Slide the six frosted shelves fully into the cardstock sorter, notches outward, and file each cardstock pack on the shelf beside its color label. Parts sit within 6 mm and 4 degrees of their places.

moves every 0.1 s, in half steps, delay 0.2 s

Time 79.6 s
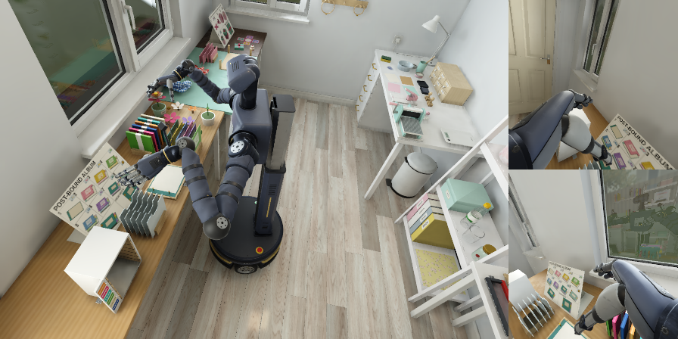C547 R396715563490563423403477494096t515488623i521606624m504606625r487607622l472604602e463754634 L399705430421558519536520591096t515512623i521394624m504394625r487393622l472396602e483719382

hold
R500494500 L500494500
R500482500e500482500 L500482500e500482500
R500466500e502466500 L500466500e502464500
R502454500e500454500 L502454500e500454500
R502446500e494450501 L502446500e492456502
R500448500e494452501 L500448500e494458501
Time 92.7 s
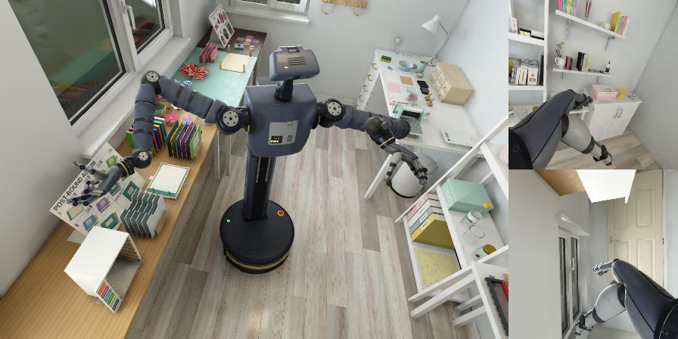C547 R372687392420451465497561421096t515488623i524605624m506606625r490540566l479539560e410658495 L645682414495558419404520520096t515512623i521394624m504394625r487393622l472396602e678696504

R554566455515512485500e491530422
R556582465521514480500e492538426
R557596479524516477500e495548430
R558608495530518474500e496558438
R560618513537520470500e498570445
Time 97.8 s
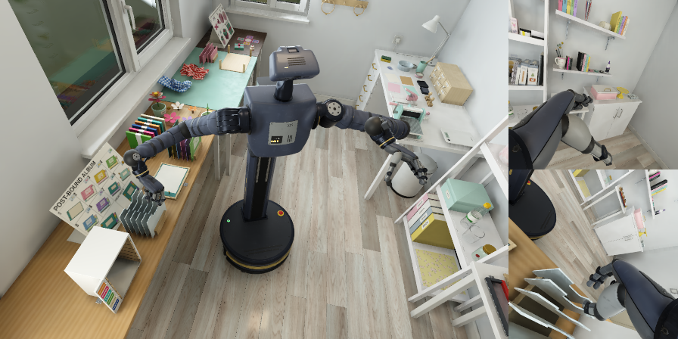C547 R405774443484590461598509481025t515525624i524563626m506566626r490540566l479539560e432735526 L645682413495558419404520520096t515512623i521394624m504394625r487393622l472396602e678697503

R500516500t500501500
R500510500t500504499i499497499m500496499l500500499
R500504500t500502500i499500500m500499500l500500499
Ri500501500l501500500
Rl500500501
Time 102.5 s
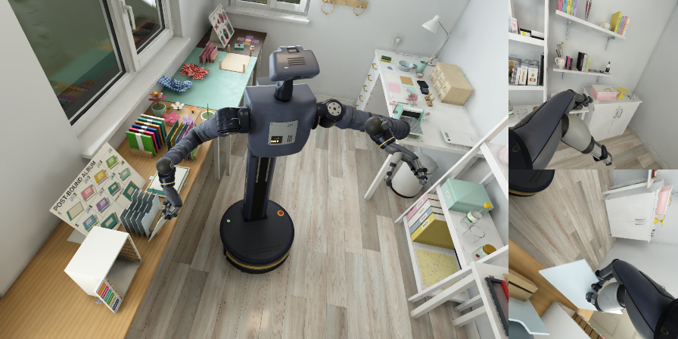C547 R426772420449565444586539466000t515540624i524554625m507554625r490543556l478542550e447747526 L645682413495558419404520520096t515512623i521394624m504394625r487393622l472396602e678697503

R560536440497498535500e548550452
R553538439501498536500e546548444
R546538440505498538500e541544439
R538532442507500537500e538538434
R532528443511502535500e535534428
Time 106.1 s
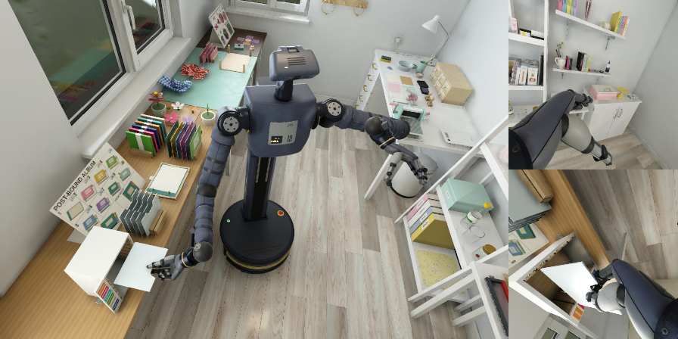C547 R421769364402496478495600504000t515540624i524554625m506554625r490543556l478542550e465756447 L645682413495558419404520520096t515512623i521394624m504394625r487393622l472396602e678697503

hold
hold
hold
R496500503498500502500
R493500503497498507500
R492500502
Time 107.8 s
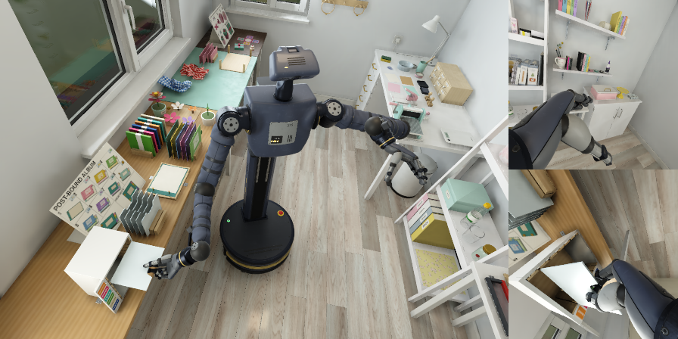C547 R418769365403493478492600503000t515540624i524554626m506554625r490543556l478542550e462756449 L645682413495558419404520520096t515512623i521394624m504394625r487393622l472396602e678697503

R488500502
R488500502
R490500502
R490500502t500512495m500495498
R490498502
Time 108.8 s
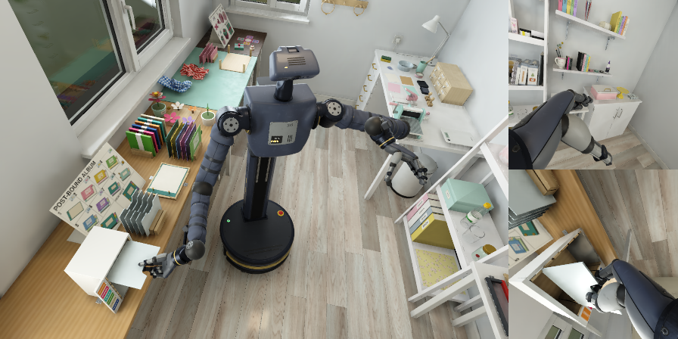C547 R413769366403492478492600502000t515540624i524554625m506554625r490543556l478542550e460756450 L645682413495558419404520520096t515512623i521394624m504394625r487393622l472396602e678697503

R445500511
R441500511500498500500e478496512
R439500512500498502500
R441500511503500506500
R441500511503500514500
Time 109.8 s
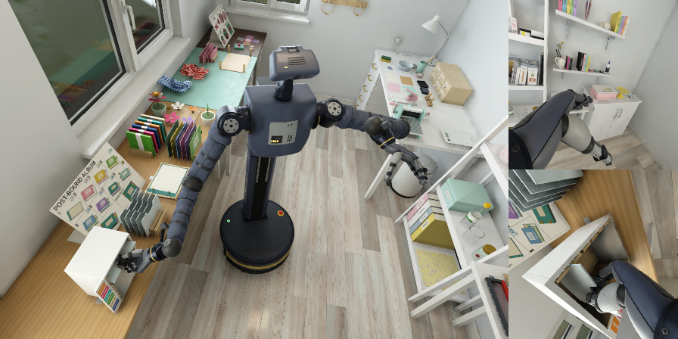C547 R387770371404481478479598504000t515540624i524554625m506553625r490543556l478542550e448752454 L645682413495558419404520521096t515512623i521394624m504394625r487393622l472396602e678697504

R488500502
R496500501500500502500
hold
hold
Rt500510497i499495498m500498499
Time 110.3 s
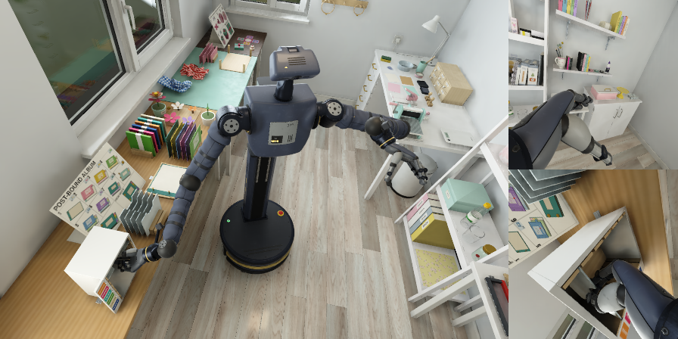C547 R382770372406474477472596506000t515539624i523554625m506552624r490543556l478542550e446751455 L646682413495558419404520520096t515512623i521394624m504394625r487393622l472396602e678697504

Rt500503499i500498499m500499500
Rt500499500i500501500m500501500
Rt500498500i500503500m500502500
Rt500497500i500504500m500504500
Rm500504500
Rt500499500i500502500
Ri500502500m500503500r500499502l500499501
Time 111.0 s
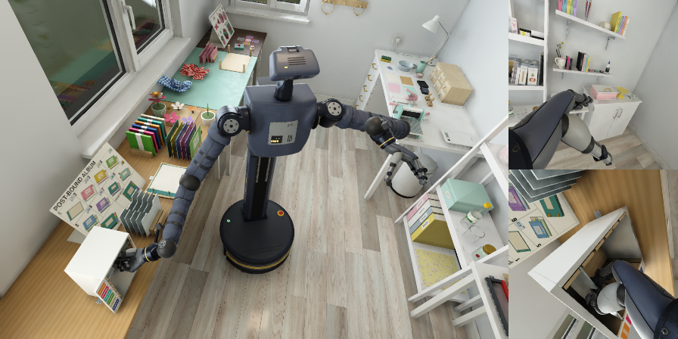C547 R381770372406474477472596506005t515536624i524557625m506555624r490543556l478542550e446751455 L645682413495558419404520521096t515512623i521394624m504394625r487393622l472396602e678697504

Rr501496504l501498505
Rm500502501r500499505l500499504
R504500499t500499500r500499503l501498504
R524500495r500501505l501499504
R544500494l501499504
R557500491l500500504
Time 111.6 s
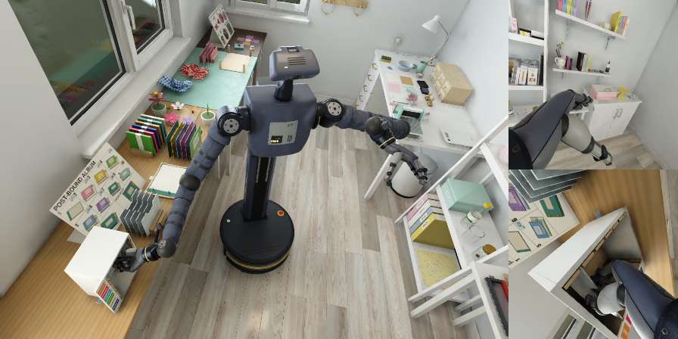C547 R382770372406474477472596506009t515535624i524559625m506559625r490541560l478540555e446751455 L645682413495558419404520521096t515512623i521394624m504394625r487393622l472396602e678697504

R561498490r500500502l500500502
R555502500497498496500
R546508516497496493500
R544514540495492485500r500499501
R549518562489490476500
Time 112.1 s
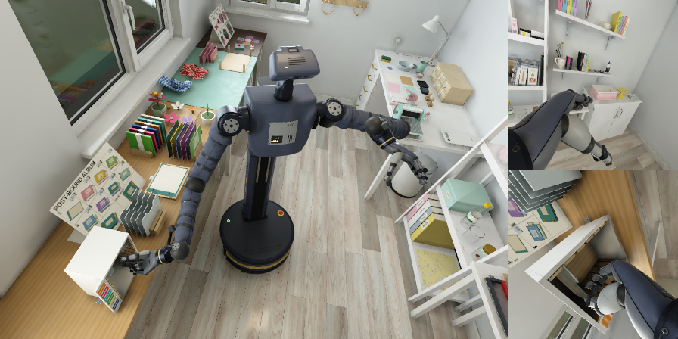C547 R396770370406475476473596505010t515534624i524559625m506559625r490541565l478539559e452754455 L645682413495558419404520520096t515512623i521394624m504394625r487393622l472396602e678697504

R548518578486488472500
R541516584486488470500e503524609
R533514585485488466500e505516609
R523510585485490466500
R514504583485492466500
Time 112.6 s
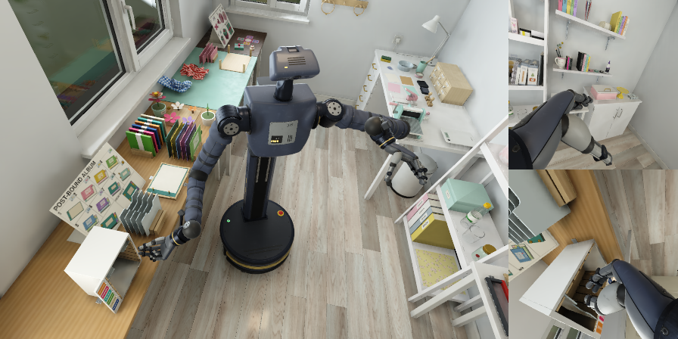C547 R408775387405493469495600494010t515534624i524559625m506559625r490540566l479539560e452761477 L645682413495558419404520520096t515512623i521394624m504394625r487393622l472396602e678697504

R510500582485494466500
R503494579485496466500
R496492576487498466500e505480589
R492490573489498463500e503476579
R487488568491498463500e500472573
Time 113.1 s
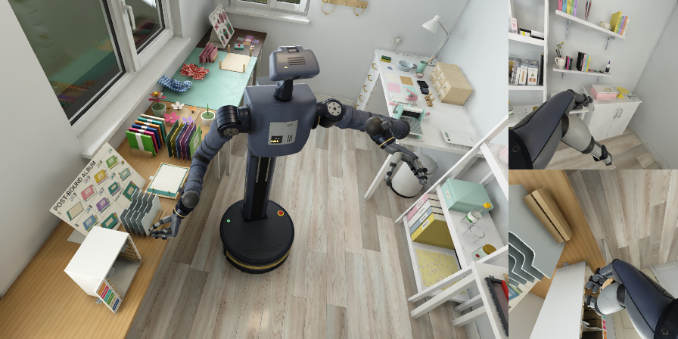C547 R412777409410518461527594481010t515534624i524559625m506559625r490540566l479539560e452759505 L645682413495558419404520520096t515512623i521394624m504394625r487393622l472396602e678697503

R483486562491500463500
R480484557493502463500
R478484553495502462500
R477484547497500464500
R475486541499500464500
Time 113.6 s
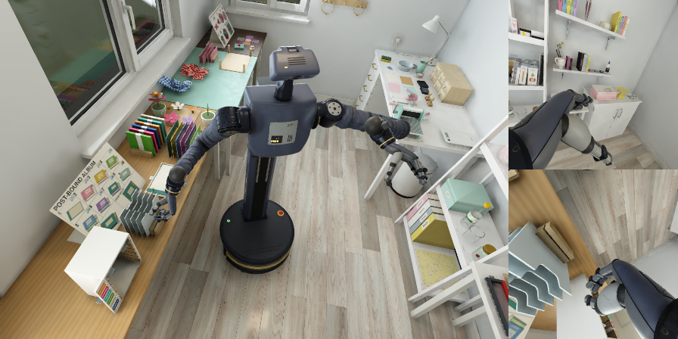C547 R409774426421544457557577474010t515534624i524559625m506559625r490540566l479539560e452752523 L645682414495558419404520521096t515512623i521394624m504394625r487393622l472396602e678697504

R475486537501500461500e477480508
R475488531501500461500
R477492527503500461500
R478494523503498463500
R479498518505498462500
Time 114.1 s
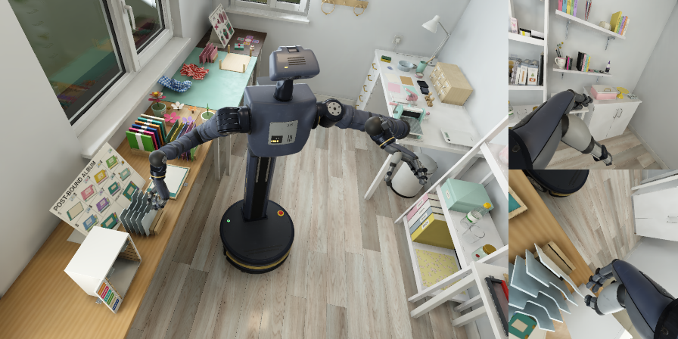C547 R404771438441568457581553473010t515534624i524559625m506559625r490540566l479539560e446745528 L645682414495558419404520521096t515512623i521394624m504394625r487393622l472396602e678697504

R480504512505498462500
R483510509505496464500
R489518504506496468500
R492524502505496475500
R496526501503496483500
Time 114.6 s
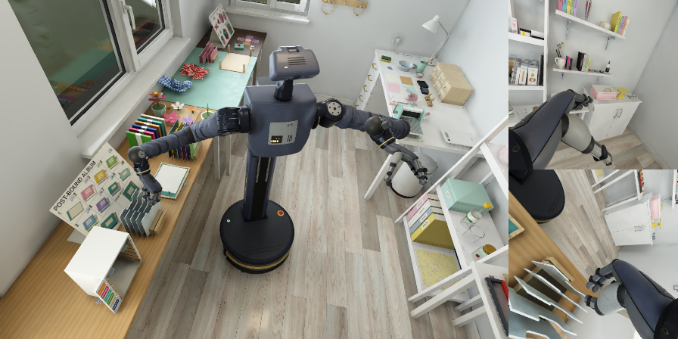C547 R399772442472587459595520477010t515534624i524559625m506559625r490540566l479539560e436740522 L645682413495558419404520521096t515512623i521394624m504394625r487393622l472396602e678697504

R498524500502498491500
R500518500501500496500
R500512500
hold
R500502500
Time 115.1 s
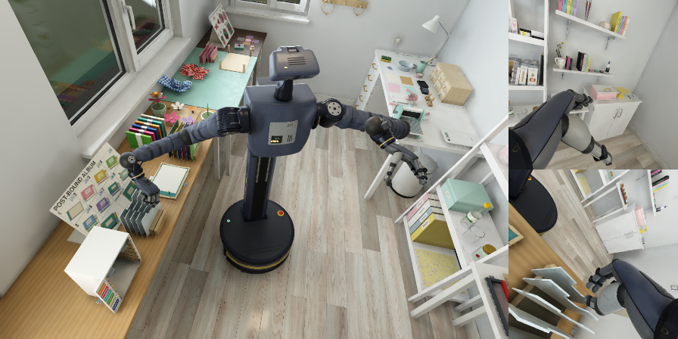C547 R399778442483590460597509479010t515534624i524559625m506559625r490540566l479539560e434741520 L645682413495558419404520520096t515512623i521394624m504394625r487393622l472396602e678697504

hold
hold
R500516500500498500500
R500532500500494500500
R500542502
R498542500
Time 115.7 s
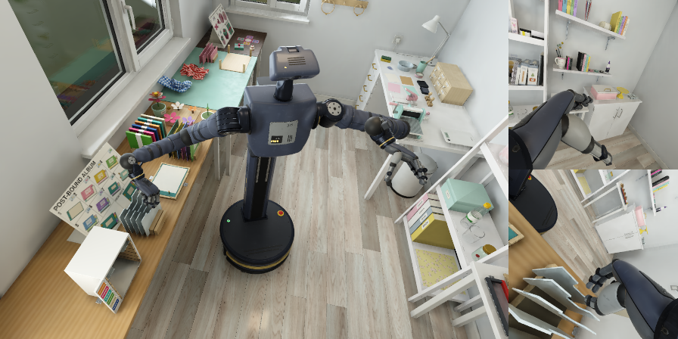C547 R399781442484590460598509480010t515534624i524559625m506559625r490540566l479539560e435742519 L645682414495558419404520520096t515512623i521394624m504394625r487393622l472396602e678697504

R500538500
R500530500
R500518502
hold
R500500500
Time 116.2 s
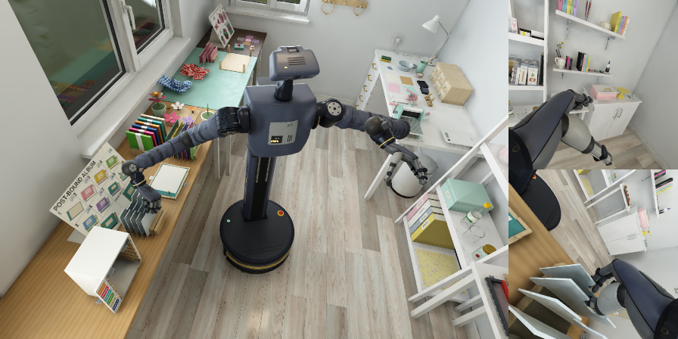C547 R399790442484590460598509481010t515534624i524559625m506559625r490540566l479539560e436743518 L645682413495558419404520520096t515512623i521394624m504394625r487393622l472396602e678697504

hold
Rt500504500i500496500m500495500
Rt500505500
Rt500505500i500495500m500494500
Rt500505500i500495500m500495500
Rt500501500i500495500
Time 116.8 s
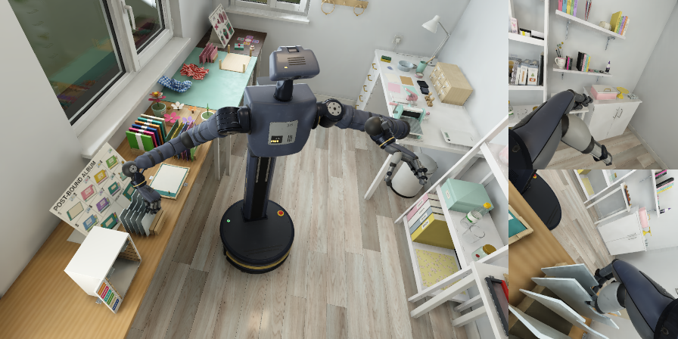C547 R399791442484590460598509481003t515538624i524556625m506555626r490540566l479539560e436744518 L645682413495558419404520520096t515512623i521394624m504394625r487393622l472396602e678697504

Rt500504498i499499499m500498498
Rt501510496i499498498m499496497r500500498l500501498
Rt502516494i498496497m499495496r500500497l501500497
R500498500i499494498m499494497l501501497
R500484500r500500497l501501497
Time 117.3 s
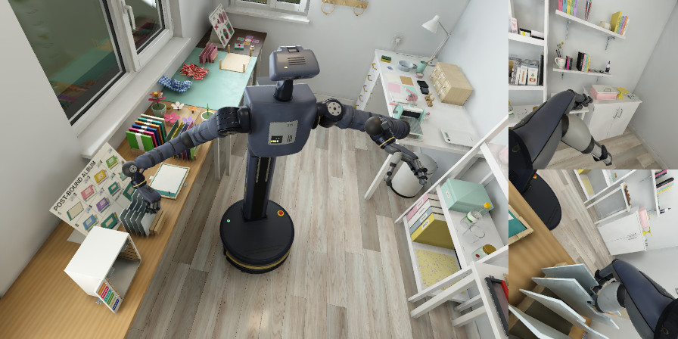C547 R399791443484590460598509481000t515539624i524554625m506553625r490540565l478539559e436744518 L645682413495558419404520520096t515512623i521394624m504394625r487393622l472396602e678697504

R500466500m500493497r500500497
R500452500l500500498
R500446500r500500497l500500498
R500452500
R500466500r500501497l500501498
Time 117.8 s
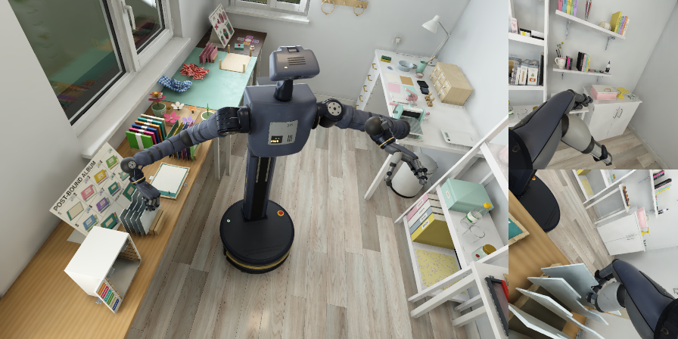C547 R399784442484590460598509481000t515540624i524554625m507553625r490540561l479540555e435742519 L645682413495558419404520520096t515512623i521394624m504394625r487393622l472396602e678697504

R500482500
hold
Rt500512495i498494497r499501498l500501498
hold
R502496500
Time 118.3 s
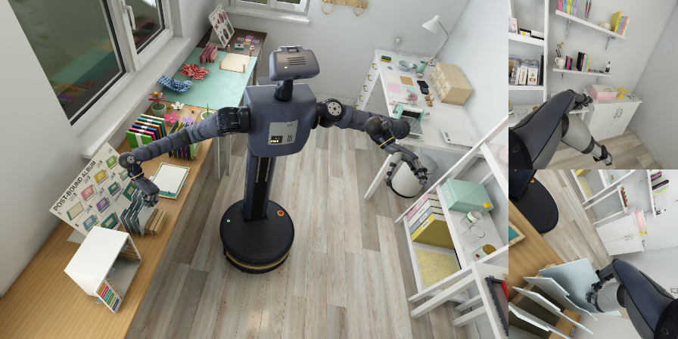C547 R399777442484590460598509481000t516540624i524554625m507553625r491541558l479541552e433740519 L645682413495558419404520520096t515512623i521394624m504394625r487393622l472396602e678697504

R509482494499502506500t501512496r500502499
R520470486499502515500
R534466475498504523500
R545468467495504529500
R552478462497504535500
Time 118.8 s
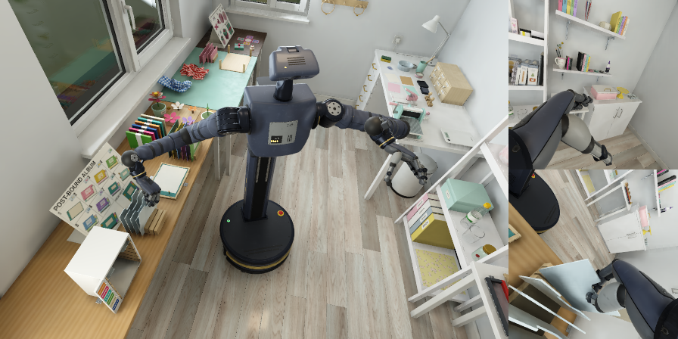C547 R401773440477589460597516480000t515540624i523554625m507553625r490543556l478542551e434740521 L645682413495558419404520520096t515512623i521394624m504394625r487393622l472396602e678697504

R557490456497502537500e521518502
R558502452495502538500
R557512448495500538500
R556520444499500537500
R556528440501500536500
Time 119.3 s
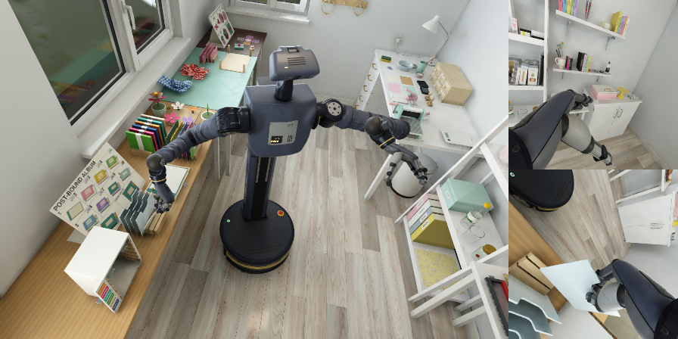C547 R415770429448575458586546476000t515540624i523554625m507553625r490543555l478542551e439744522 L645682413495558419404520520096t515512623i521394624m504394625r487393622l472396602e678697503

R551536435501500536500e502528447
R546540430503498536500e505532432
R537540428507498537500e503530418
R531538427509500537500e503526408
R524534424511502537500e507524399
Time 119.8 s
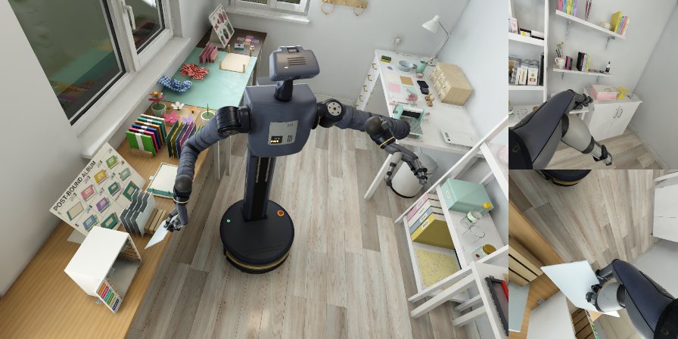C547 R427778411426554459565573478000t515540624i523554625m507553625r490543555l478542551e440750510 L645682413495558419404520520096t515512623i521394624m504394625r487393622l472396602e678697503

R515528422513502534500e512520394
R507520421515504534500e518514393
R501512422515504534500e523508396
R495502423515506534500
R490496425514506532500
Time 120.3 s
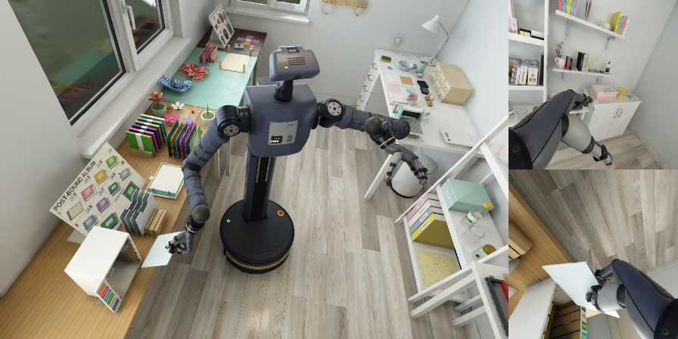C547 R431785391411531467537592487000t515540624i523554625m507553625r490543555l478542551e443756483 L645682413495558419404520520096t515512623i521394624m504394625r487393622l472396602e678697503

R484488426514506532500
R479482431514508532500
R476478441511508526500
R477480454510506520500
R480484469507504515500
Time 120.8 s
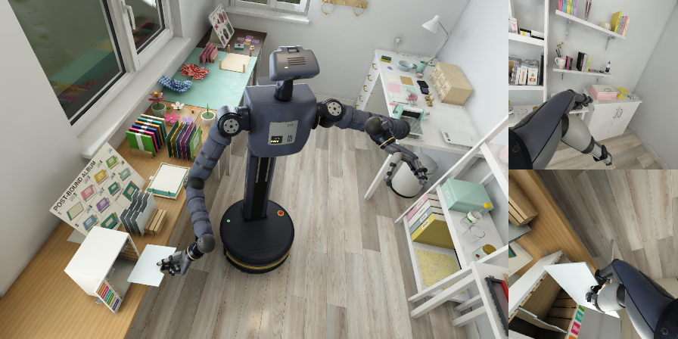C547 R426781371403506476506600499000t515540624i523554625m507553625r490543555l478542551e450754456 L645682413495558419404520520096t515512623i521394624m504394625r487393622l472396602e678697503

R484486483504502509500
R488492492t500513495i499495498
R489496496500500502500
hold
hold
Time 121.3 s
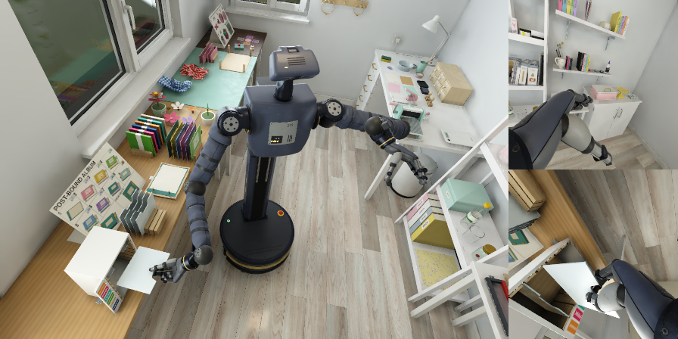C547 R422778365402497479496600503000t515540624i523554625m507553625r490543555l478542551e453750446 L645682413495558419404520520096t515512623i521394624m504394625r487393622l472396602e678697503

hold
R498500502505494505500
R495502505508490511500
R493502505508492509500
R491500504505496505500
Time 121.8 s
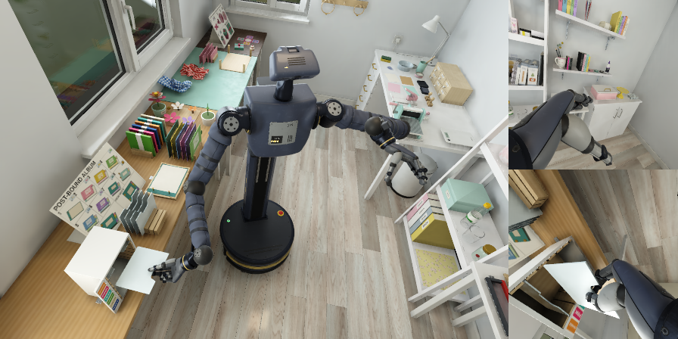C547 R421778365403494475492599506000t515540624i523554625m507553625r490543555l478542551e451750447 L645682413495558419404520520096t515512623i521394624m504394625r487393622l472396602e678697503

R491500504503498504500
R493500503
R496500501
hold
Rt499512495
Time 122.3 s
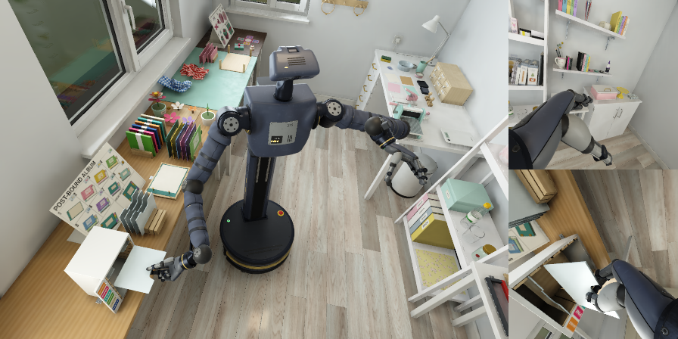C547 R419778366404492473489599509000t515540624i523554625m507553625r490543555l478542551e450750448 L645682413495558419404520520096t515512623i521394624m504394625r487393622l472396602e678697503

hold
hold
R496498501
R490498502502500500500
R488500502
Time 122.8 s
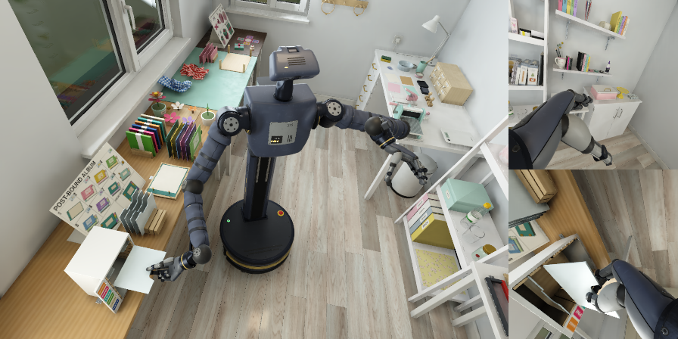C547 R419778366404492473489599509000t515540624i523554625m507552625r490543555l478542551e450750448 L645682413495558419404520520096t515512623i521394624m504394625r487393622l472396602e678697503

R488500502
R490500502
R490500502
R491500504
R491498504
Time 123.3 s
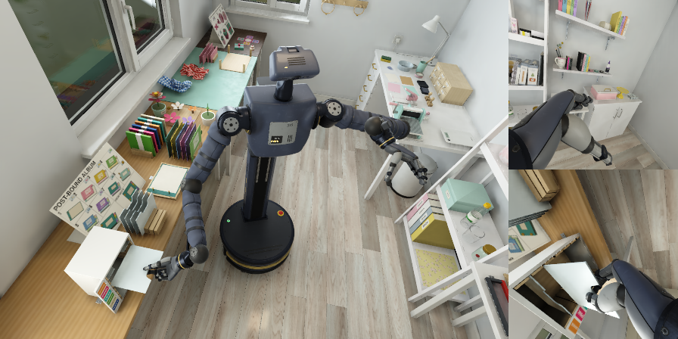C547 R416778366404492473489599510000t515540624i523554625m507552625r490543555l478542551e448749449 L645682413495558419404520520096t515512623i521394624m504394625r487393622l472396602e678697503

R492498502
R496500501
hold
hold
R480500504
R459500508
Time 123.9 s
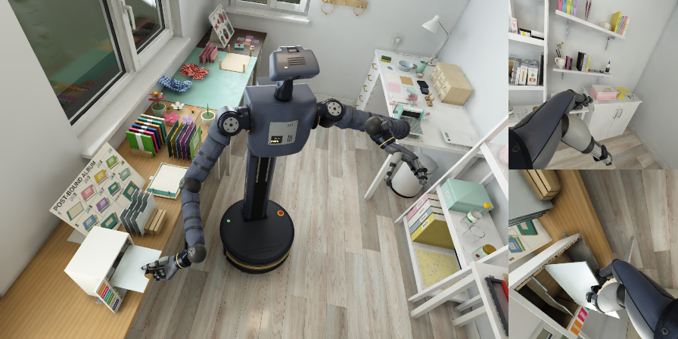C547 R414778367404492473489599510000t515540624i523554625m507552625r490543555l478542551e447749449 L645682413495558419404520520096t515512623i521394624m504394625r487393622l472396602e678697503

R445498511
R441500511
R439500512
R439500512
R441500511
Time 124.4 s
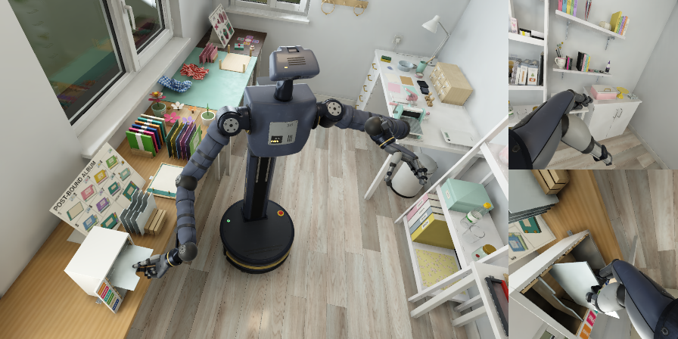C547 R402778369404492473489599510000t515540624i523554625m507552625r490543555l478542551e441746453 L645682413495558419404520521096t515512623i521394624m504394625r487393622l472396602e678697504

R439500512
R443500511
R451500509
R465500507
R478500504
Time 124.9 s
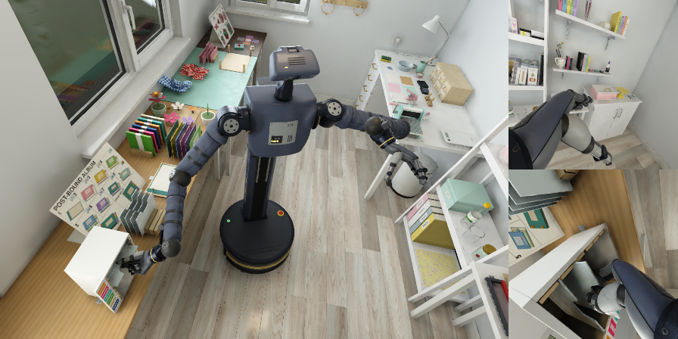C547 R388778372404492473489599509000t515540624i523554625m507552625r490543555l478542551e435743455 L645682413495558419404520521096t515512623i521394624m504394625r487393622l472396602e678697504

R490500502
hold
hold
hold
Rt500506498i500498499m499497498
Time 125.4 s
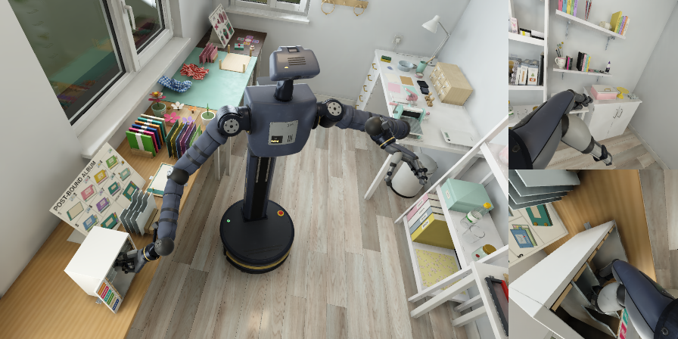C547 R382778373404492473489599510000t515539624i523554625m506552625r490543555l478542551e434742456 L645682413495558419404520520096t515512623i521394624m504394625r487393622l472396602e678697504

Rt501500500i500500501m500499500
Rt500498500i500502500m500502500
Rt500497500i500503500m500503500
Rm500503500
Ri500502500
R500500500m500504500r500498504l500499503
Rt500499500i500501500m500504500
Rr500498507l501498506
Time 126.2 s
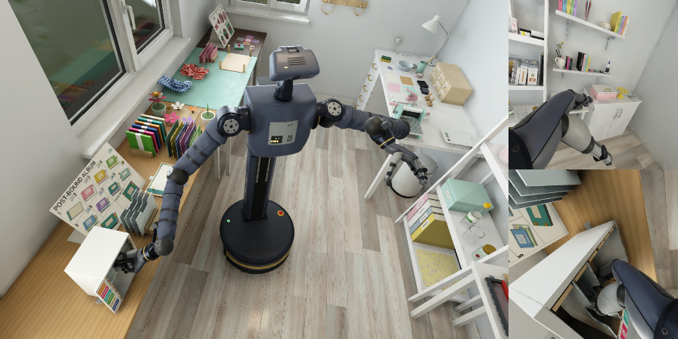C547 R382778373404492473489599510006t515536624i523557625m507555625r490543555l478542551e434742456 L645682413495558419404520520096t515512623i521394624m504394625r487393622l472396602e678697503

Ri501501500r500500504l500499503
R512500498r500500503
R533500494r500500502l501499503
R553500490r500500502l501499503
R563500488r500500502
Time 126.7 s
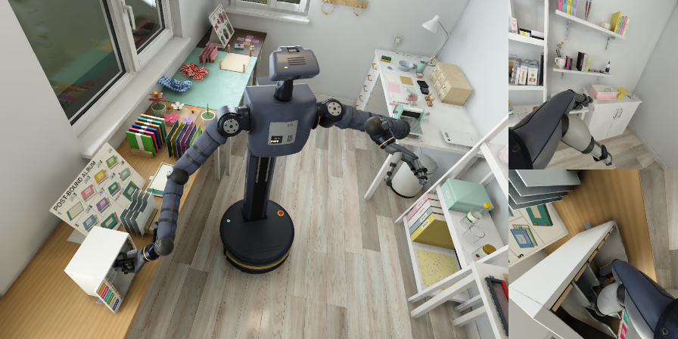C547 R383778373404492473489599510009t515535624i524558625m507559625r490541562l478540556e434742456 L645682413495558419404520520096t515512623i521394624m504394625r487393622l472396602e678697503

R562500494498500498500r500500502l500500502
R553502508497498493500l500500501e513518514
R546504528493498483500r500499501
R544504547489496474500
R542500559488494468500
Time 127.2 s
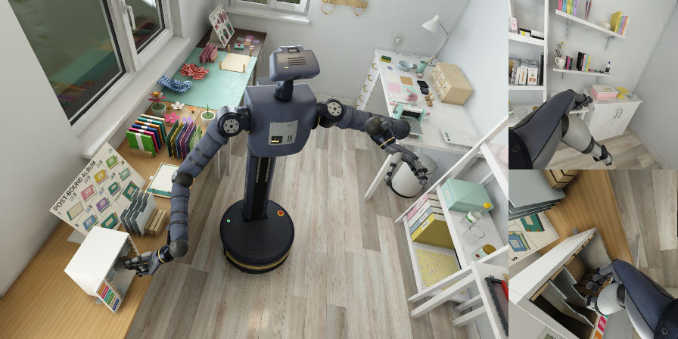C547 R398778371404494472492599508009t515535624i524559625m507559625r490541565l479539560e438746455 L645682413495558419404520520096t515512623i521394624m504394625r487393622l472396602e678697503

R536496568487494466500
R528494572487496464500
R520492573485496464500
R511488577485498464500e486496598
R503484579487498464500e497496600
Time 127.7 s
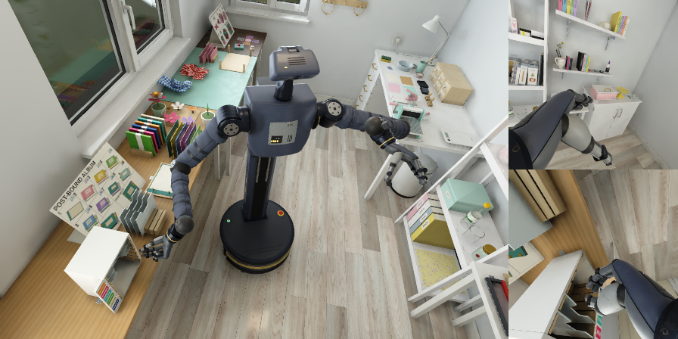C547 R409779389408521466524597496009t515535624i524559625m507559625r490540566l479539560e431747481 L645682413495558419404520521096t515512623i521394624m504394625r487393622l472396602e678697504

R497482580487500464500
R491480579489502463500
R483480579491502463500
R476480576491502463500
R471480573491502463500e520488573
